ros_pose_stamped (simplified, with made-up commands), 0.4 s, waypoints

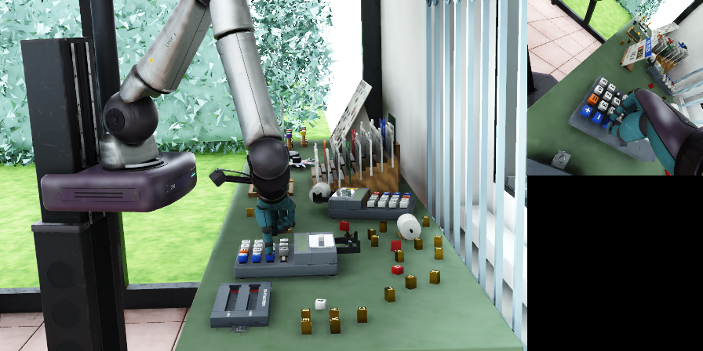R 356 -22 60, 0 0 -100, -19 98 0, 0, tips 15 36 124, 16 58 126, 7 43 74, -10 40 66, -21 39 59. Base. Camera 708 -1361 501, -25 95 -21, 97 25 -5
pose: {position: {x: 0.3556, y: -0.0223, z: 0.0601}, orientation: {x: -0.093, y: 0.996, z: 0.001, w: 0.001}}
gripper: {position: 0.0000}
thumb: {thumb_x: 0.0150, thumb_y: 0.0357, thumb_z: 0.1244}
index: {index_x: 0.0159, index_y: 0.0577, index_z: 0.1257}
middle: {middle_x: 0.0065, middle_y: 0.0432, middle_z: 0.0738}
ring: {ring_x: -0.0096, ring_y: 0.0398, ring_z: 0.0656}
little: {little_x: -0.0208, little_y: 0.0388, little_z: 0.0594}
base: {forward: 0.0000, left: 0.0000, turn_left: 0.000}

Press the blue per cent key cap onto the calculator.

pose: {position: {x: 0.3555, y: -0.0225, z: 0.0498}, orientation: {x: -0.093, y: 0.996, z: 0.001, w: 0.001}}
thumb: {thumb_x: 0.0149, thumb_y: 0.0352, thumb_z: 0.1247}
index: {index_x: 0.0159, index_y: 0.0584, index_z: 0.1259}
middle: {middle_x: 0.0065, middle_y: 0.0436, middle_z: 0.0734}
ring: {ring_x: -0.0097, ring_y: 0.0399, ring_z: 0.0657}
little: {little_x: -0.0213, little_y: 0.0388, little_z: 0.0597}
base: {forward: -0.0002, left: 0.0001, turn_left: 0.000}
